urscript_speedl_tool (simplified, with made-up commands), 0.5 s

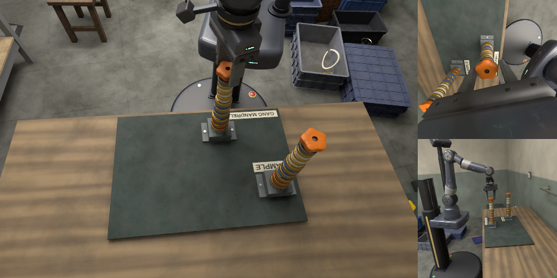R 56 400 379, -1 100 0, -39 -1 92, 54. Base. Camera 674, 4 88 47, 100 -4 0

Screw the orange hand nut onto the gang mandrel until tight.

speedl(in_tool([0.001, -0.001, 0.001, 0.01, 0.00, -1.33]), a=5)
rq_move(174)
set_base([0.000, 0.000, 0.000])
